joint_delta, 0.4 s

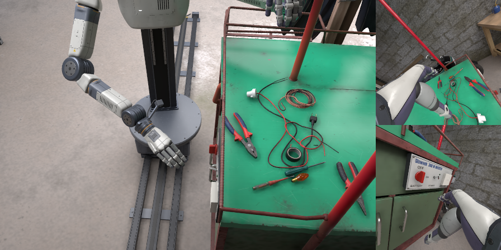R joints 37 21 -61 77 -154 14 -140, 626 41 728, 25 55 -80, 82 32 47, 96, tips 15 -12 123, 21 101 126, 4 106 125, -13 107 122, -28 104 102. L joints 81 54 -26 108 60 -104 31, 544 334 1234, 31 0 -95, -95 0 -31, 96, tips 15 12 123, 21 -106 124, 4 -106 125, -13 -107 122, -28 -104 102. Torso joints 636. Base. Camera 1308 13 1700, -65 6 -76, 10 99 0

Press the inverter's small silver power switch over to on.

done
